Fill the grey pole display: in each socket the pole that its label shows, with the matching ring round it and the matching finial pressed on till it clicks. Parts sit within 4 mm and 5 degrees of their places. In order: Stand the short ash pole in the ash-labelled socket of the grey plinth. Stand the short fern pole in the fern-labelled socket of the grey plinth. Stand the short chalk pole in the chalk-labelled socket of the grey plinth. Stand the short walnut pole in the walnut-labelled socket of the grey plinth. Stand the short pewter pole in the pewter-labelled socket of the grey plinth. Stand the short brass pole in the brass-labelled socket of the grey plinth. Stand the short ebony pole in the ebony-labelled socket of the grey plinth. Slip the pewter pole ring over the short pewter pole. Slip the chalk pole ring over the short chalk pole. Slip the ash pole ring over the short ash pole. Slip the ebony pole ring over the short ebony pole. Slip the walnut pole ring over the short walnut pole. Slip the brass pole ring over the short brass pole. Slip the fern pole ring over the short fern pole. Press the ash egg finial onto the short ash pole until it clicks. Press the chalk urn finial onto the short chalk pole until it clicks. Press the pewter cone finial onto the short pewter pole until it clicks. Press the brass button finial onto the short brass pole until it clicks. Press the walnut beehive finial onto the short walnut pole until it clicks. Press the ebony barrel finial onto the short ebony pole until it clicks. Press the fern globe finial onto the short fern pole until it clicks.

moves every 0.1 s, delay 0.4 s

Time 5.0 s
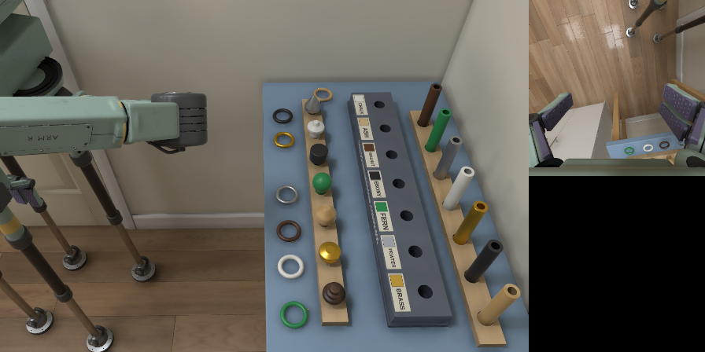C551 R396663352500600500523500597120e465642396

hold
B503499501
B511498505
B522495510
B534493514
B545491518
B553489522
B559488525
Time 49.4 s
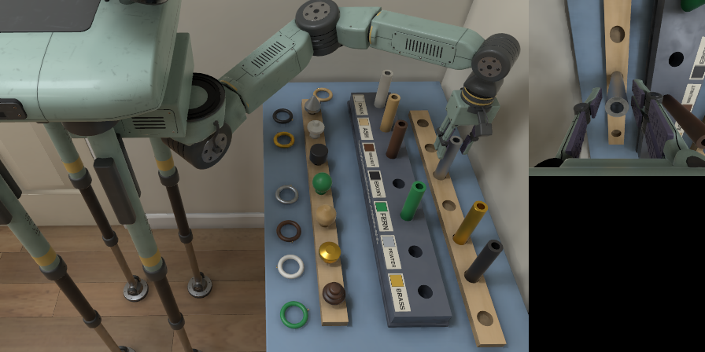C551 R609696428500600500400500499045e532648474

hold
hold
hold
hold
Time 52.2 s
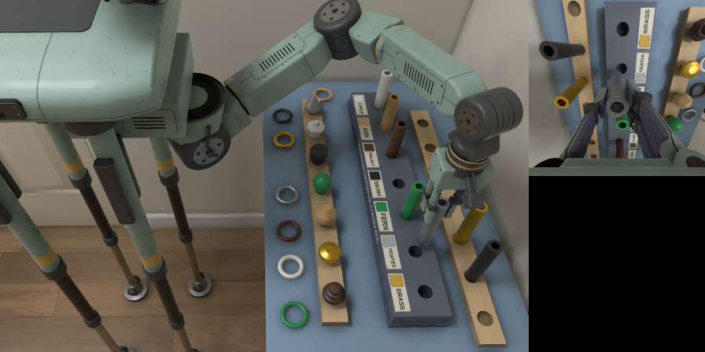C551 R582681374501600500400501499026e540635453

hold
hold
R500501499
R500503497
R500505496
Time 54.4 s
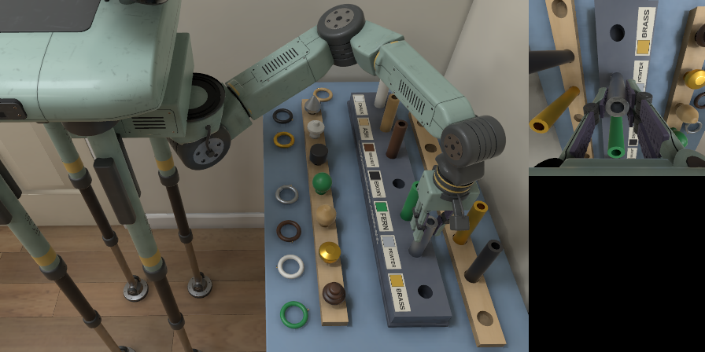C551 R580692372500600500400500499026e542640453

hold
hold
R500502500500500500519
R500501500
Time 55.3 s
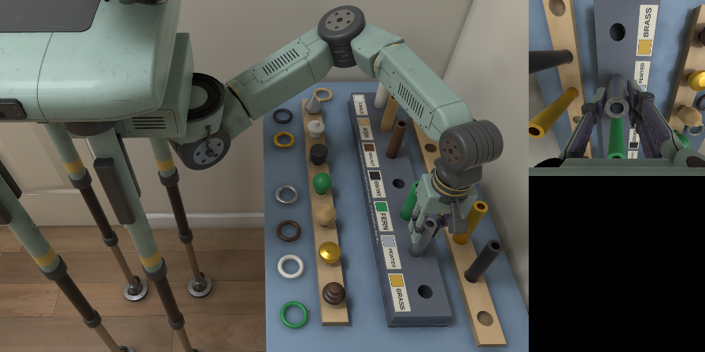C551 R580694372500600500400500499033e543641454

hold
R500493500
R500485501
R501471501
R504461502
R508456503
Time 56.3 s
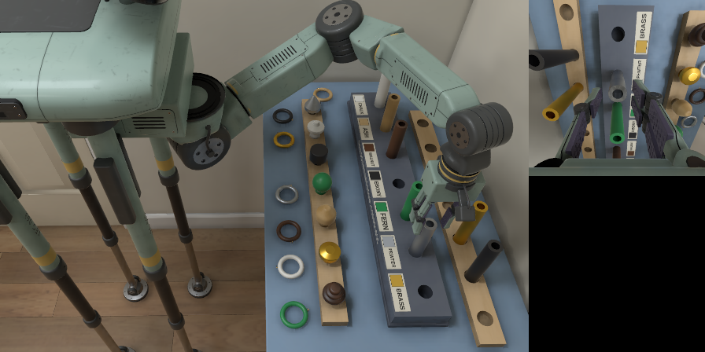C551 R580686372500600500400500499045e541636452

R541519516
R539520514
R534518511
R524513507
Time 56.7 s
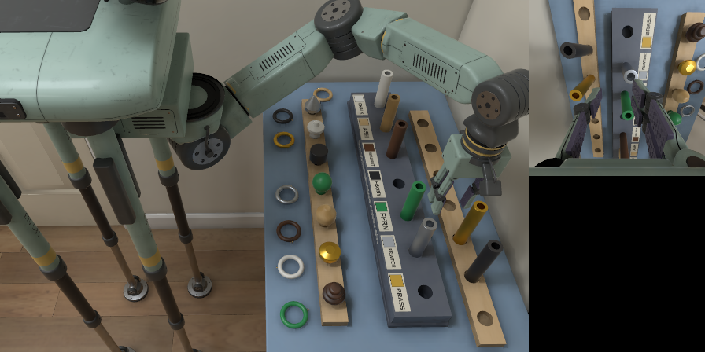C551 R588674376500600500400500499045e541634450

R516509505
R507504502
hold
hold
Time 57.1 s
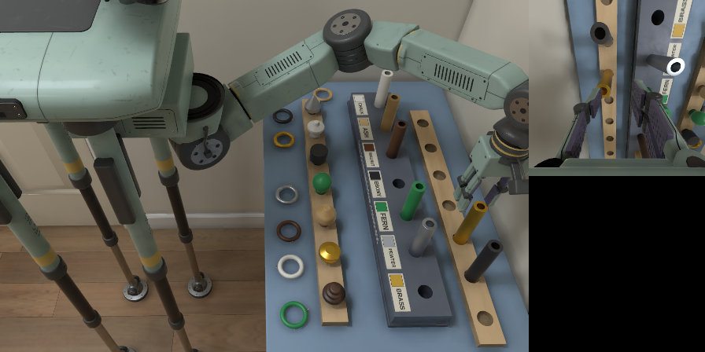C551 R604681381499600500400499499045e545639447

R500500500
R501501500
R501507500
R501514500
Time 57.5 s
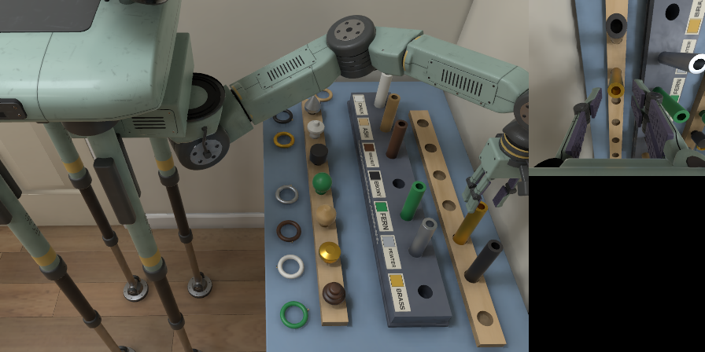C551 R608683383500600500400500499045e546641445

R501523501
R501527501
R500522500
R500514500
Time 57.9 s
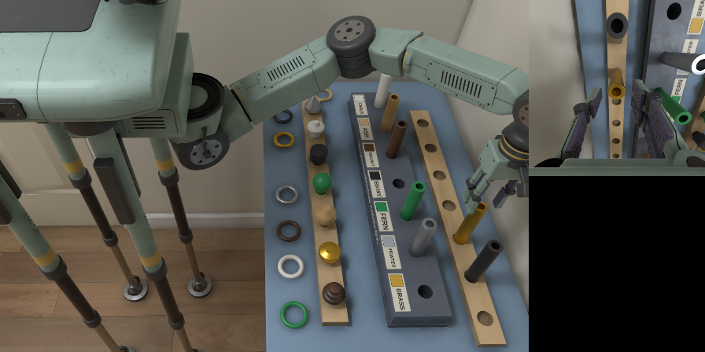C551 R609685383500600500400500499045e546641446

R500506500
hold
hold
R500500500500501500471
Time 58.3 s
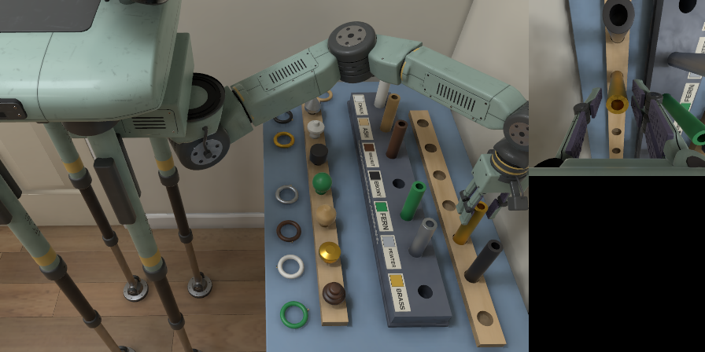C551 R609695383500600500400500499045e547646447

hold
R500500500500500500500
hold
hold
hold
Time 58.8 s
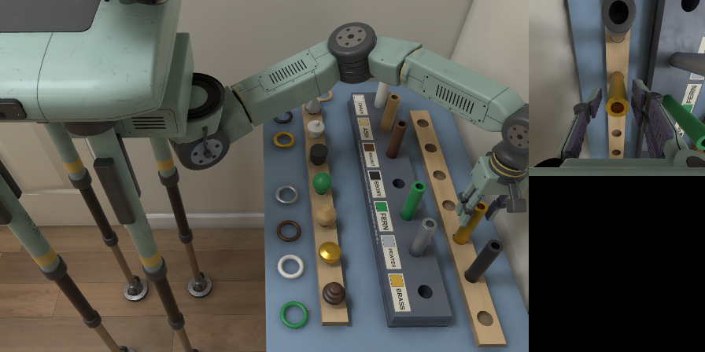C551 R609696383500600500400500500045e547646448

hold
hold
hold
hold
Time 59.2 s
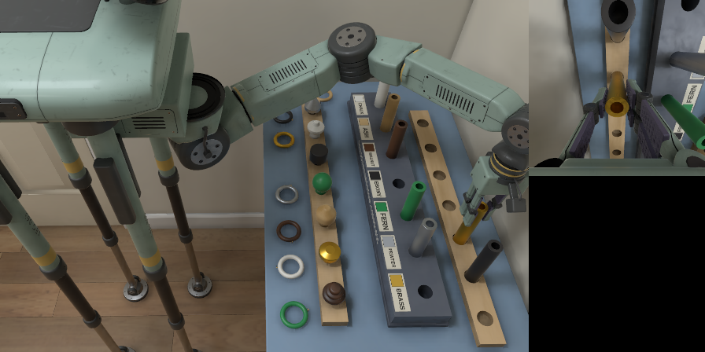C551 R609696383500600500400500500027e547646448

R500493500
R500485500
R498475498
R496472493
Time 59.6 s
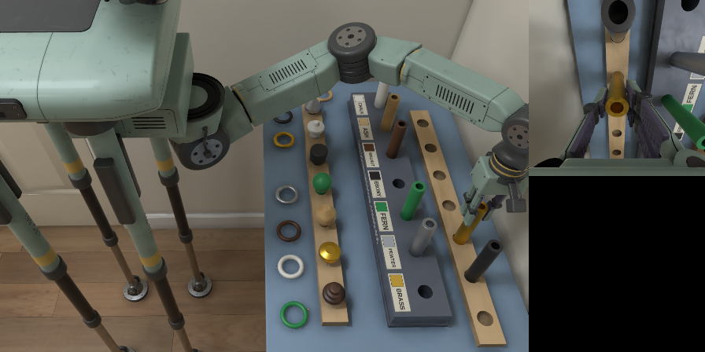C551 R609696383500600500400500500026e547646448

R488475480
R479483468
R473490459
R471493457
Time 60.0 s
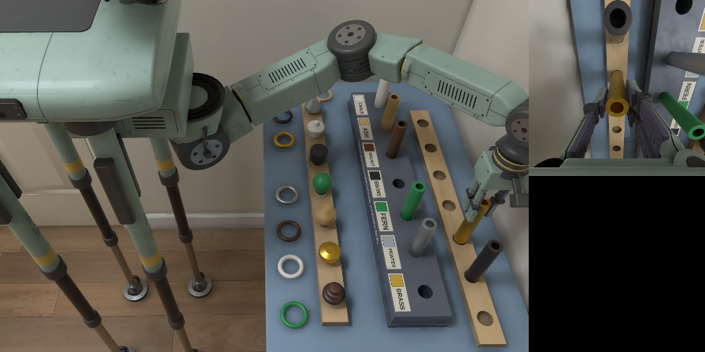C551 R609690383500600500400500500026e547644447

R467493458
R464494461
R464497468
R468500474
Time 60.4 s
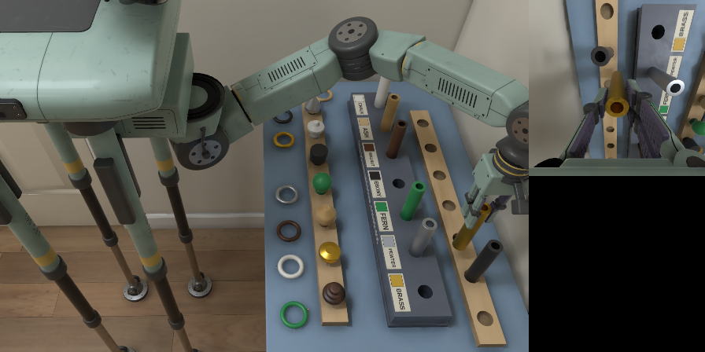C551 R601683371500600500400500500026e547639441

R478505484
R488508491
R496507497
hold
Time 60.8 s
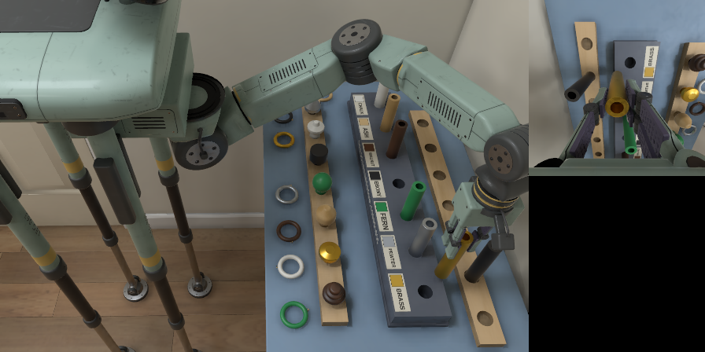C551 R587681355501600500400501500026e547636435

hold
hold
R500500500
R500502497
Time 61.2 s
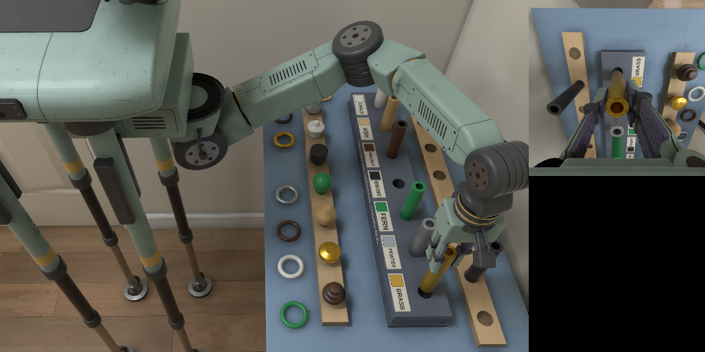C551 R580683350500600500400500500026e548636433

R500503496
R500504497
R500505499
R500506500
R500506500
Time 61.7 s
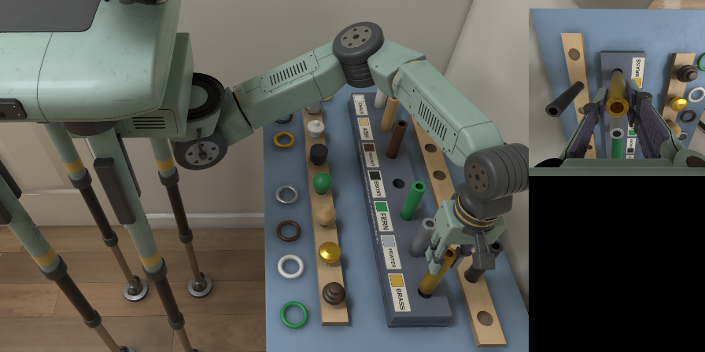C551 R580684349500600500400500500026e548637433

R500505500
R500505500
R500506500
R500506500
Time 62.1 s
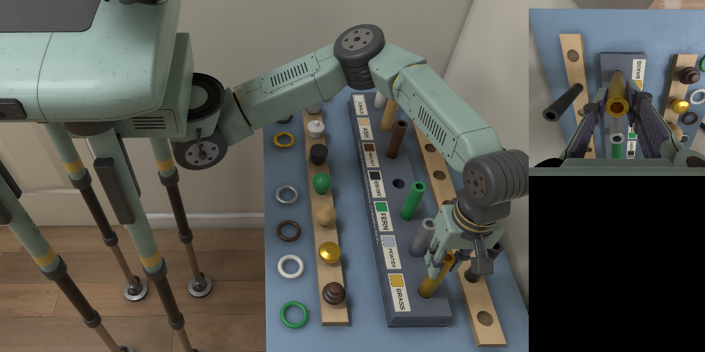C551 R580686349500600500400500500026e548638433

R500506500
R500505500
R500506500
R500505500
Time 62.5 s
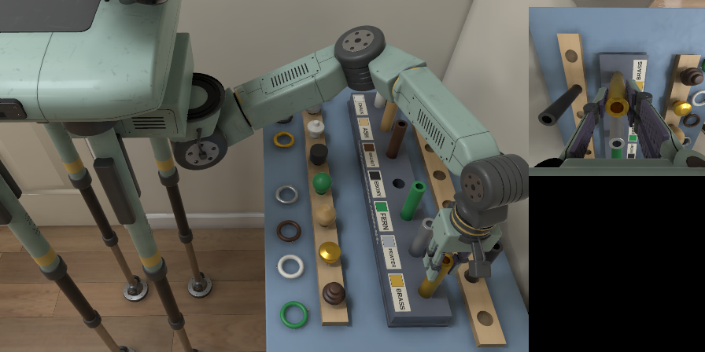C551 R580688349500600500400500500026e549639433

R500506500
R500505500
R500506500
R500505500
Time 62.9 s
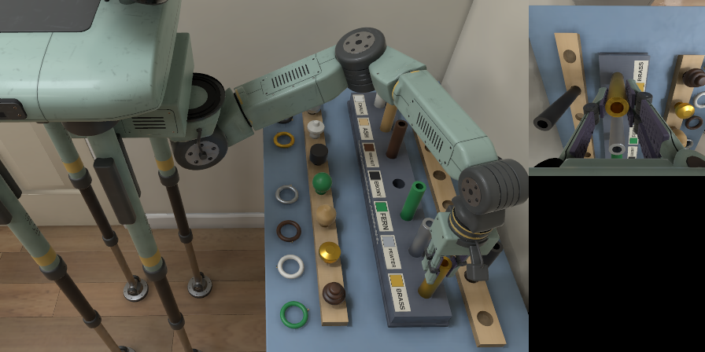C551 R580691349500600500400500500026e549640433

R500504500
hold
hold
R500501500500500500519
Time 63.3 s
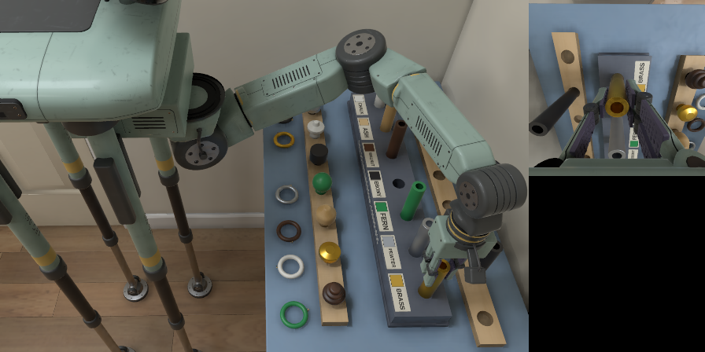C551 R580693349500600500400500500026e549641433

hold
hold
hold
hold
hold
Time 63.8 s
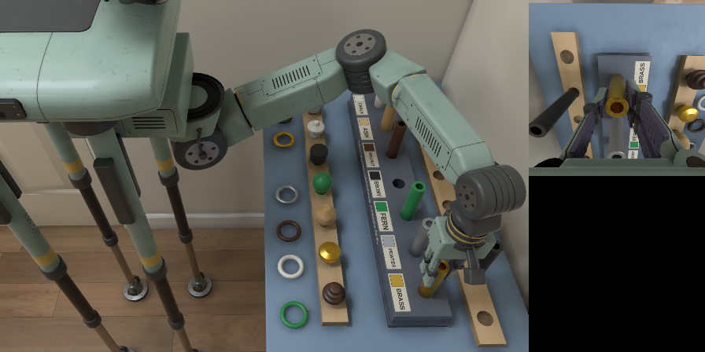C551 R580694349500600500400500500027e549641434

R500492500
R500483500
R501469501
R504460501
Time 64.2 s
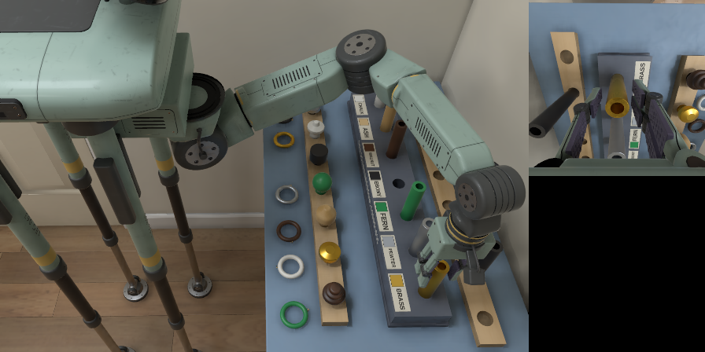C551 R580694349500600500400500500045e550641434

R514464504
R523476507
R531491511
R533501513
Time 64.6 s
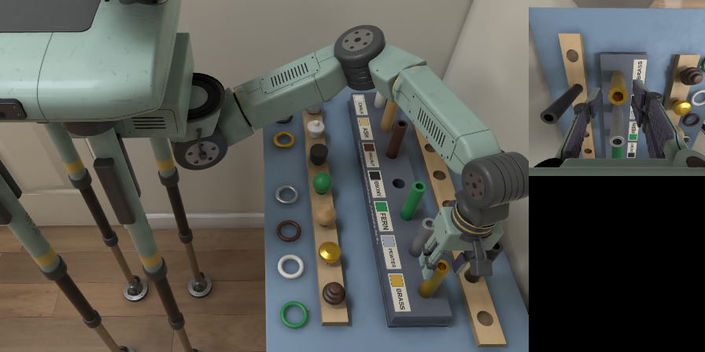C551 R581687349500600500400500500045e548638433

R531506516
R529507518
R531508516
R533510512
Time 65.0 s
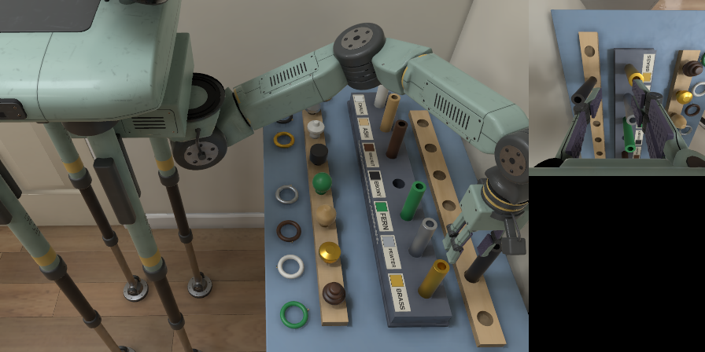C551 R591676352500600500400500500045e548635430

R525513507
R513513503
R504508501
hold
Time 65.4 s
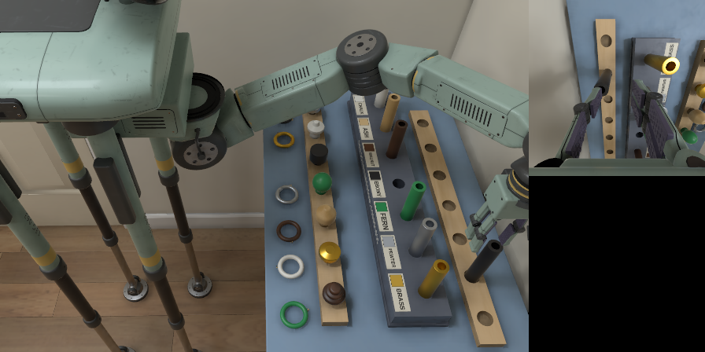C551 R603679359500600500400500500045e549638429

R500500500
hold
R500501500
R500507500
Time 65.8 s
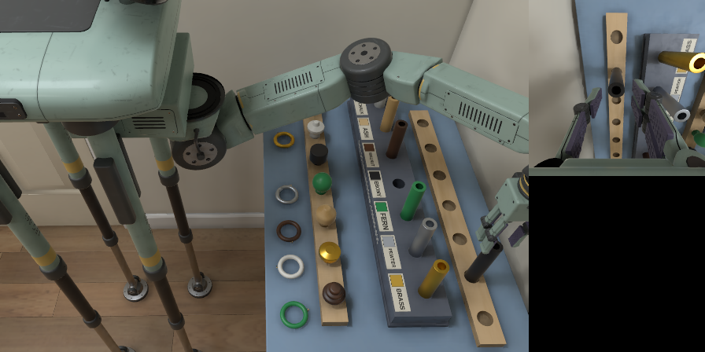C551 R609683360500600500400500500045e551641427

R501514500
R501522499
R501527499
R500522500
R500515501
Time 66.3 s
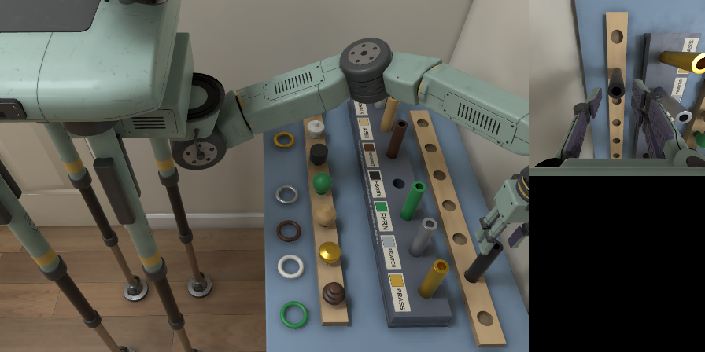C551 R609685360500600500400500500045e551642427

hold
R500502500
hold
R500500500500500500471
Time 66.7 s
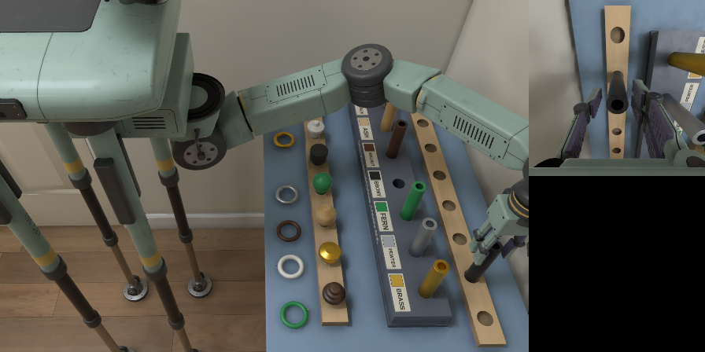C551 R609694360500600500400500500045e552646429

R500500500
hold
hold
hold
hold
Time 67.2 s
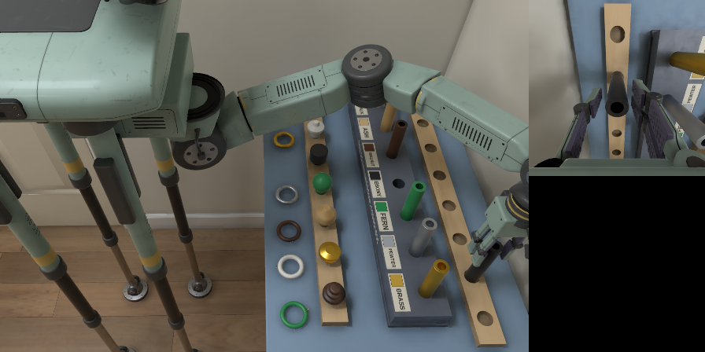C551 R609696360500600500400500500044e552647430

hold
hold
hold
hold
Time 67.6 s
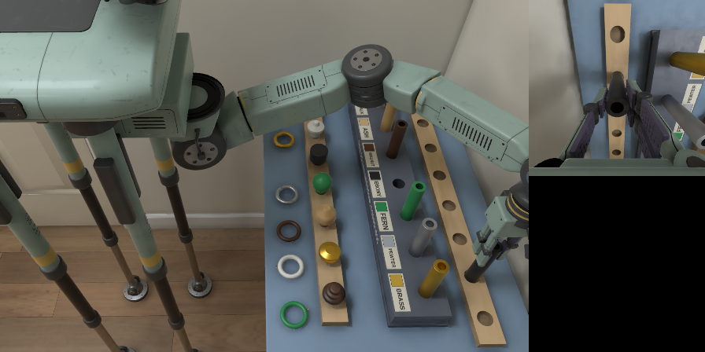C551 R609696360500600500400500500026e552647430

hold
hold
R500493500
R500485500
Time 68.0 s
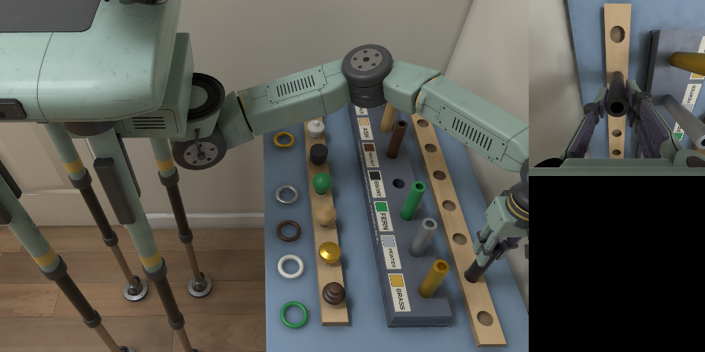C551 R609696360500600500400500500026e552647430

R499476502
R497474507
R493478520
R488484534
R484490545
